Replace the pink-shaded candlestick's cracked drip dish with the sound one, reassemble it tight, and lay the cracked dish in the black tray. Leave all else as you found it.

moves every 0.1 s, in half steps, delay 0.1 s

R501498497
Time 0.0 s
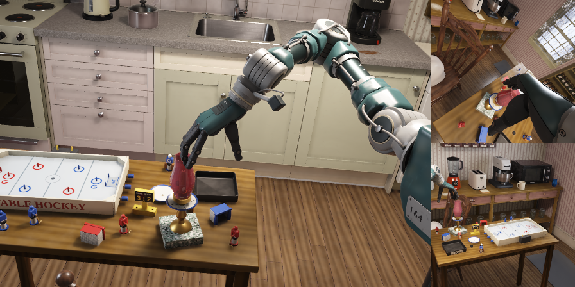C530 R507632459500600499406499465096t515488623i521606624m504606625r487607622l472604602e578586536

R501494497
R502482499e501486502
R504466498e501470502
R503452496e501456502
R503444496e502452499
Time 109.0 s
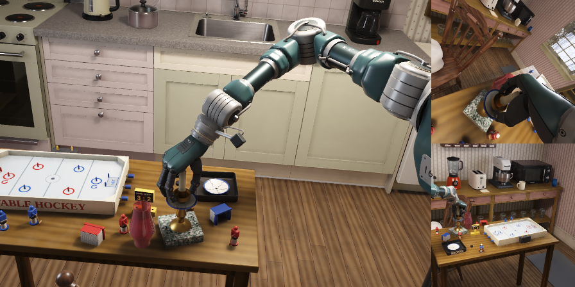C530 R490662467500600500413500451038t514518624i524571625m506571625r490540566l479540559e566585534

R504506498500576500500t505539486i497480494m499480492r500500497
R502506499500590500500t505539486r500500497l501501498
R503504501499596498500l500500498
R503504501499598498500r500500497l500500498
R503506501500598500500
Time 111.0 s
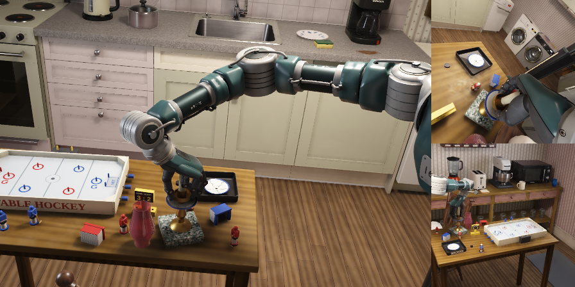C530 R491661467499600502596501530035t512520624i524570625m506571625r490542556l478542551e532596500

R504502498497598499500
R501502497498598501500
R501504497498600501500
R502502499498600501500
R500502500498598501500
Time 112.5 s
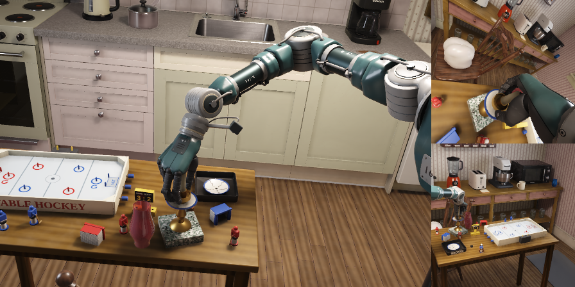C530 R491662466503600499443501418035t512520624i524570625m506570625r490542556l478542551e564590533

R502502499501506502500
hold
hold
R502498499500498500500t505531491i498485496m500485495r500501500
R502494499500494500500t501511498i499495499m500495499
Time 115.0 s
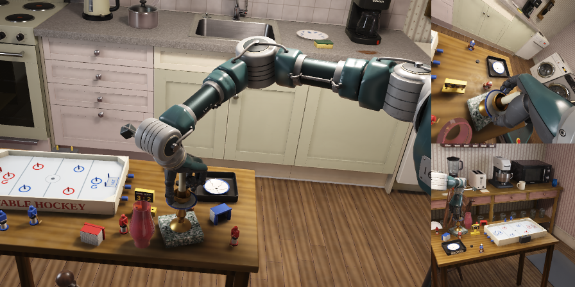C530 R490661467500600499547500588059t515510624i524583626m506584625r491540566l478539559e531589501

R503498496500384500500
R504498498500382500500e540482558
R504498498501382502500
R504498498501384502500
R502498499501384502500
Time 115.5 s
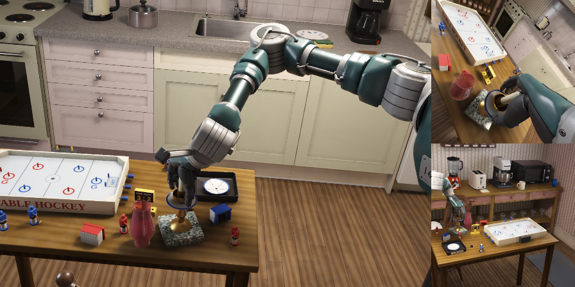C530 R491661467500600499446501584058t515510624i524583626m506584625r491540566l478539559e541585514

R502498499500384500500
R504498500500390500500
R503500501499396503500
R500500500499406503500
R499498503498418501500
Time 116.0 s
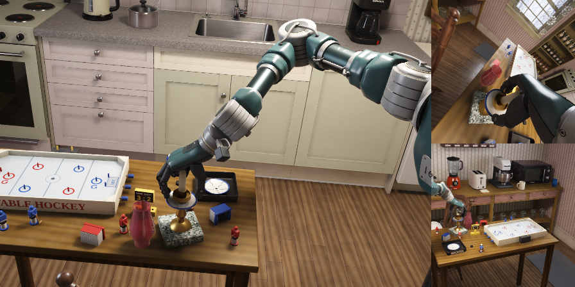C530 R491661467501600501401501489058t515510624i524583626m506584625r491540566l478539559e564586533

R499498503498434501500
R498498501498452501500
R500498500499470503500
R500498500
hold
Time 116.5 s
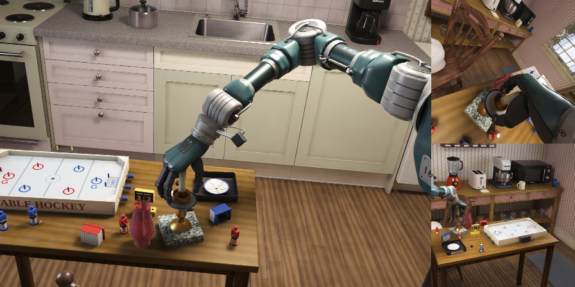C530 R491661467500600500416500446058t515510624i524583626m506584625r491540566l478539559e567586534

hold
hold
Rt500505500i500495500m500495500
R504500498
R504502498i500495500m500495500
Rt500504500i500495500m500495500
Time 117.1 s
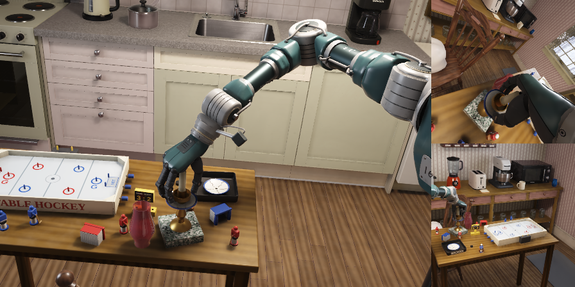C530 R491661467500600500416500445050t515514625i524579626m506580626r491540566l478539559e567586535

Rt500504500i500495500m500495500
Rt500504500i500495500m500495500
Rt500504500i500494500m500495500
Rt500504500i500494500m500495500
R502500499500506500500t500501500i500499500m500499500
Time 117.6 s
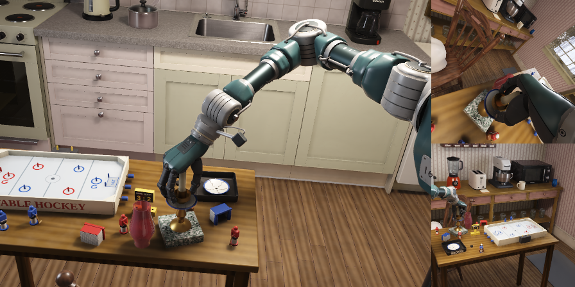C530 R491662467500600500416500445040t515518625i524573626m506573626r491540566l478539559e567586534

R502502499500516500500t501515497i499493498m500493497r500500499l501500499
R504504498499532498500t502530492i498486496m500486495r500500497l501500497
R504504498499550498500t504539486i497480494m500481493
R504504498501570497500r500500497
R504504498502586499500t505539486i497479494m499480493r499500497l500500498
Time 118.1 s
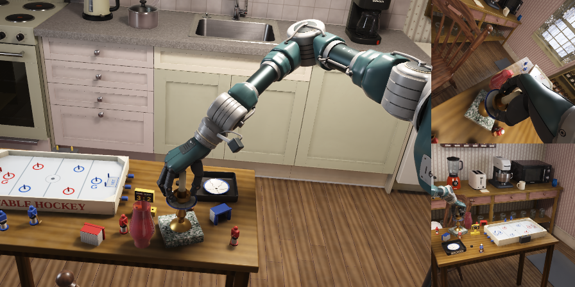C530 R491662467500600499404500471036t514521624i524571625m506572625r491540563l479539557e566586534

R502504499500596500500l501500498
R503504501500598500500t505539485r500500497l501501498
R503506501500598500500r500501497l500501498
R503506501499598498500
R503506501499598498500r500501497l500500498
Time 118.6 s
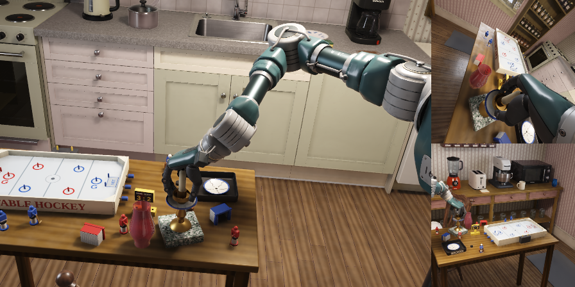C530 R491662467499600499415500553035t513521624i524571625m505571625r490541559l479540554e552588525

R504504500501598497500
R505504502501598497500r500501498l500501498
R504506500499598498500
R504504500499600498500
R504504500499600498500r499501499l500501499
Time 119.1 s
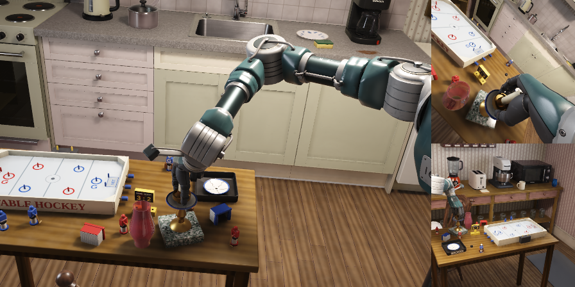C530 R491662467498600499487501599035t513521624i524571625m505571625r490542556l478541551e538591510

R504506500499598498500
R504504500499598498500
R504504500499598498500
R506506499499598498500
R504504498499598498500
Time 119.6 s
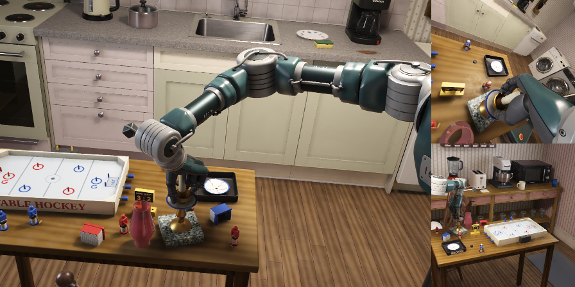C530 R491662467498600501569500573035t513521624i524571625m505571625r490542556l478542551e532596501

R504504498499598498500
R504504498498598501500
R504504498498600501500
R504504498498600501500
R504504498498598501500
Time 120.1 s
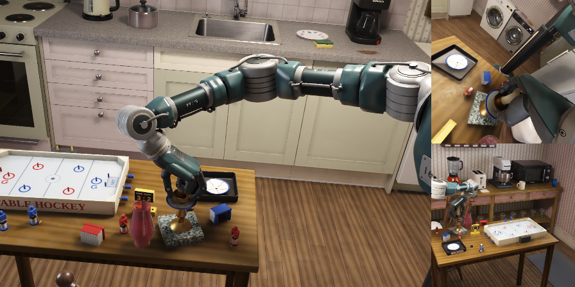C530 R491662467501600502599500484035t513521624i524571625m505571625r490542556l478542551e534600503

R502502499498598501500
R502502499497598499500
R502504499497598499500
R502502499498600501500
R500502500498600501500
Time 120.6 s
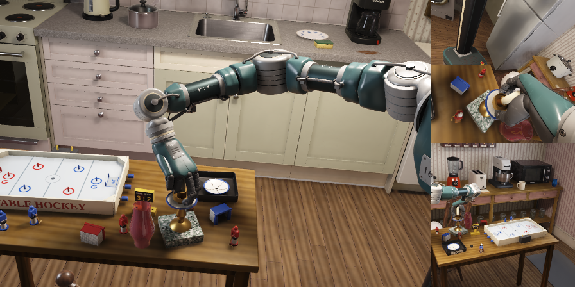C530 R491662467503600501558499419035t513521624i524570625m505571625r490542556l478542551e543600514

R500502500498596501500
R500502500498576501500
R502500499500474500500
hold
R499500494
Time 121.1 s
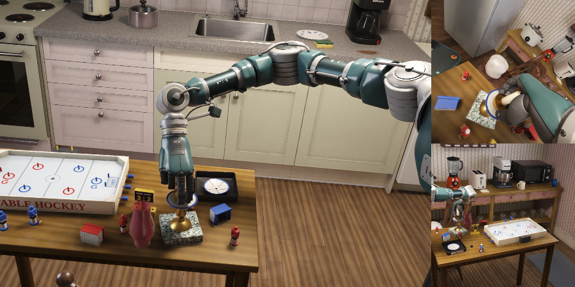C530 R491662467503600500528499404035t514520624i524570625m505570625r490542556l478542551e553598524

hold
hold
R504500498500502500500
R504502498500510500500
R502504499500518500500
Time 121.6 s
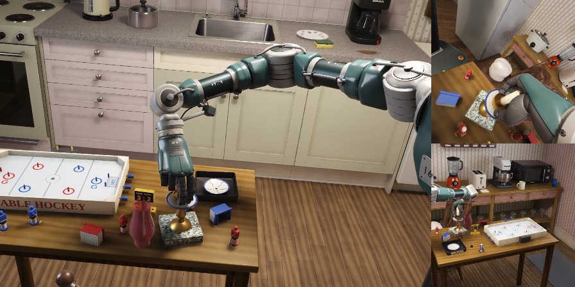C530 R491662466504600500529499404035t515520624i524570625m505570625r490542556l478542551e550599522

R502506499500522500500
R502506499500524500500
R502504499500524500500
R502504499500520500500t509539485m500481492r500501500
R502506499499516503500
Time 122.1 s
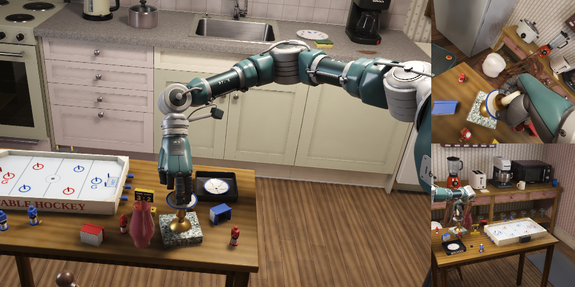C530 R491662466504600500508499400035t510521624i524570625m505571625r490543556l478542551e554597526

R502506499501512502500
R503506501500510500500t512540485i497481494
R502498499500498500500
hold
hold
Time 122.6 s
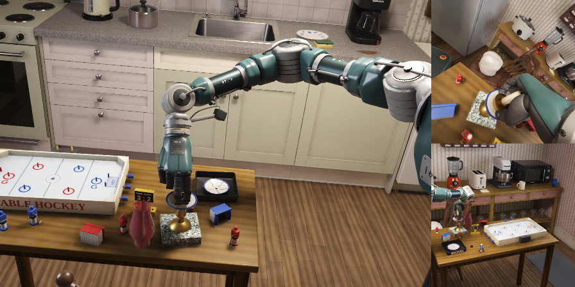C530 R491662466503600499506499400035t512520624i524570625m505571625r490543556l478542551e555597527

hold
hold
hold
Rt510540485
Rt507531491i498485496m500485495
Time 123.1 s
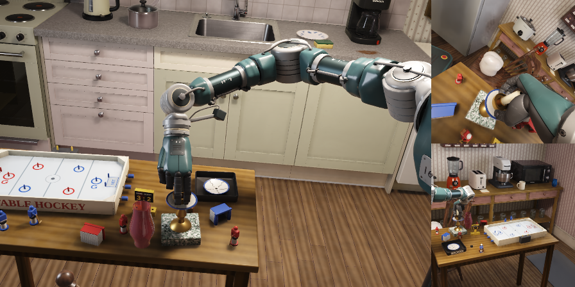C530 R491662466503600499506499400035t515520624i524570625m505571625r490543556l478542551e555597526

Rt502511498i499495499m500495499
R502498499t499500500i500501500m500501500
Rt499499500i500501500m500502500
R502494499t499499500i500501500m500502500
R502482499t500498500i500502500m500502500
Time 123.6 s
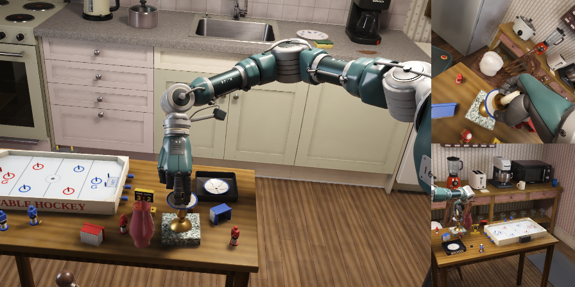C530 R491662466503600499506499400040t514518624i524572626m505573625r490543556l478542551e555597526

R502464499t500494500i500505500m500505500r500499501l500499501
R504440498t500492500i499511500m501510500r500499502
R500424496t501494500i500508500m501507500r500498506l501498505
R481424489501500502500t501498500i500504500r500499504l501499504
R460440478501498502500m501500500r500498507l501499506
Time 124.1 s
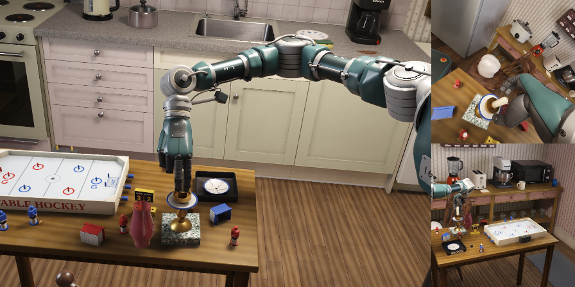C530 R490647466502600499505499400056t515511624i524582626m506582625r490541560l478540555e555594527

R431476465501496502500t500501500r500499505
R416512457502496504500l501499504
R421536459502496504500t500501500r500500502l500500502
R439542468l500500501
R466540481
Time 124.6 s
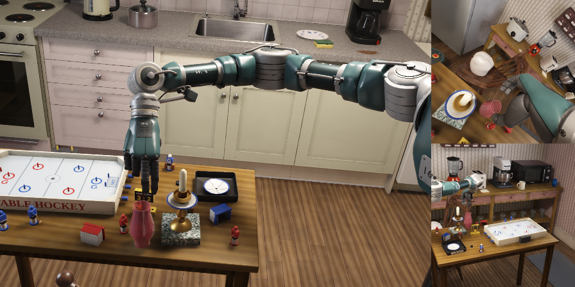C530 R472648457501600500509500400055t515512624i524582626m506581625r490540566l479539559e542598514

R487534493500500504500
R499518498
hold
hold
R503514501
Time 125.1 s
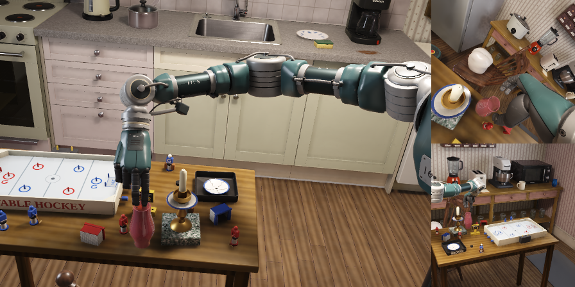C530 R468654455499600500509500400055t515512624i524582626m506581625r490540566l478539559e538601509

R504528503
R505544502
R505548502
R505544502
R503532501
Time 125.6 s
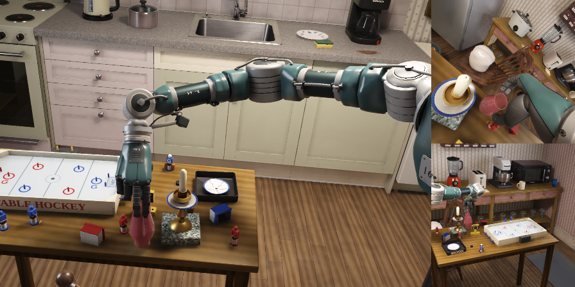C530 R469663456499600500508500400055t515512624i524582626m506581625r490540566l478539559e539604508

R502516499
R502504499
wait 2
Rt500505500i500495500m500495500
R504500498
Rt500505500i500495500m500495500
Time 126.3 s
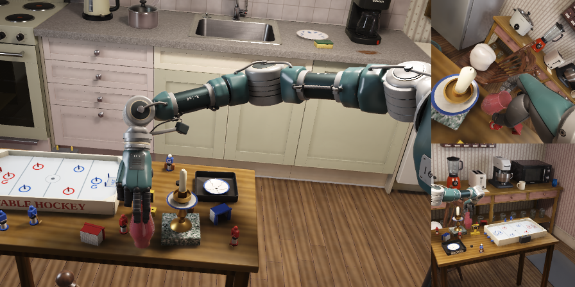C530 R469667456499600500508500400048t515515625i524578626m506578625r490540566l478539559e539606508

Rt500504500i500494500m500495500
Rt500504500i500494500m500498500
Rt500504500i500494500m500501500
Rt500504500i500494500m500502500
Rt500504500i500494500
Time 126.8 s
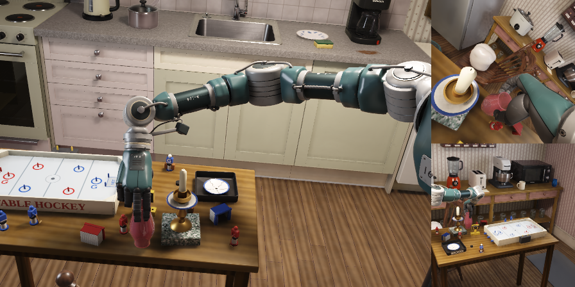C530 R469667456499600500509500400039t515520625i524571626m506576625r490540566l478539559e539606508

Rt500501500i500498500m500499500
Rt500507499i499496499m500496499r500500499l500500499
Rt501514497i499493498m500493498r500500497l501500497
Rt502518495i498490497m500492497
Rt502517496m500493498r500500497
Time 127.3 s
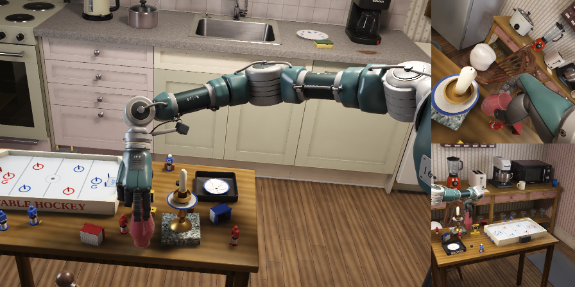C530 R469667456499600500508500400034t515522624i524570626m506573624r490540564l479539558e539606508

Rt502515497i498489498m500493499r500500497l501500498
R502494499t502513498m500494500l501500498
R502482499t502513497r500500497l500500498
R502464499t502514497i499490498m500495499r500500497l500500498
R504436498500500500500
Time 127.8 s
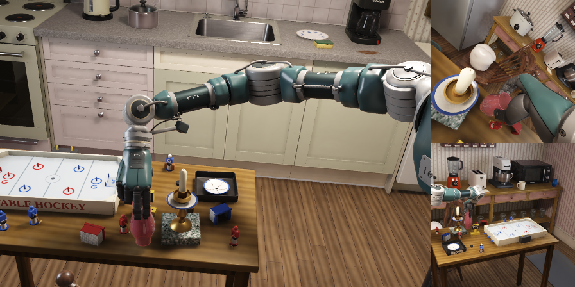C530 R469665457499600500509500400034t515522624i524569626m506572625r490540560l479539554e539605508

R504412498t501516496i499490497r500501498l500501498
R502394499t501518496i499489497m500494498r500501498l500501498
R502384499t502520495i499488497m500493497
R504380498500498500500t502521495i498488497r500501499l500501499
R509380500500494500500
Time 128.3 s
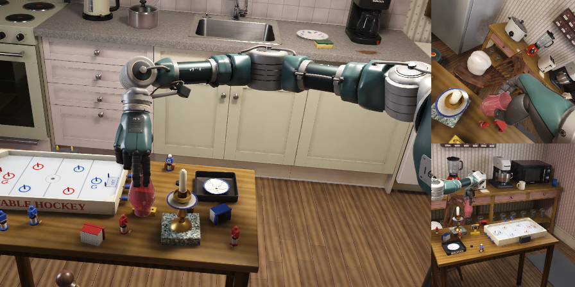C530 R469640457499600500509500400033t515522624i525569626m506572625r490541557l479540552e539597510

R525386510502478499500r500501499l500501499
R545398518502458499500e493462495
R563422527501440497500e496468497
R578448535501426497500r499502499
R580476536501422497500
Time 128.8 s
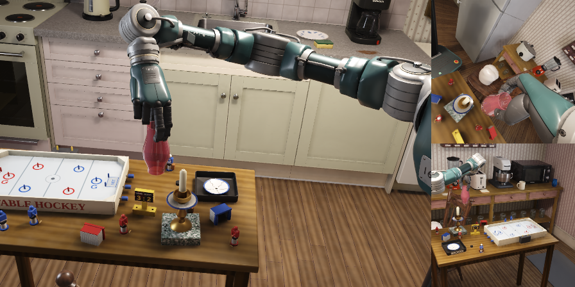C530 R479615461499600500542500409033t515523624i524569626m507572625r490542556l478542551e538588510

R572500533501430497500
R547536519501456497500
R521568507500480500500
R506582499
R502578499
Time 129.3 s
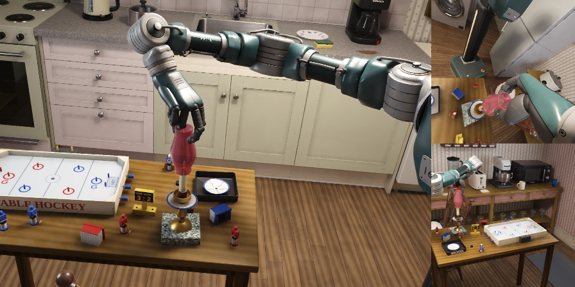C530 R491623467499600500575501434033t515523624i524569626m507572625r490543556l478542551e540589514

R502560499
R504540500
R504518500
hold
hold
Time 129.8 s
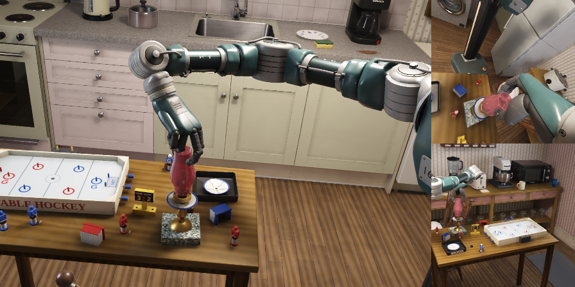C530 R491634467500600500575500434033t515523624i524569626m507572625r490543556l478542551e542593515

hold
hold
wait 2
R503500496
R503504496
R504506496
